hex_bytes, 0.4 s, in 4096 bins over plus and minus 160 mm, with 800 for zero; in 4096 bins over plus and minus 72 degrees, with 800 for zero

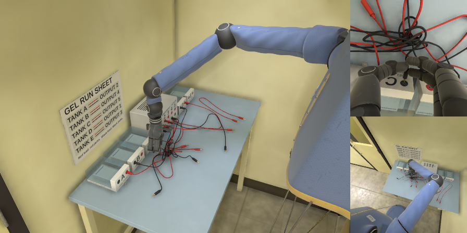R -113 976 1157, 0 100 -1, -27 -1 -96, 0, tips 0 -13 159, 15 4 160, -15 9 161. Base. Camera 1016, -1 55 83, 100 2 0

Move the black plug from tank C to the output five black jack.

8577FF7287FF80180EFFF80081A7FC8007EF8018007F37FA800800800
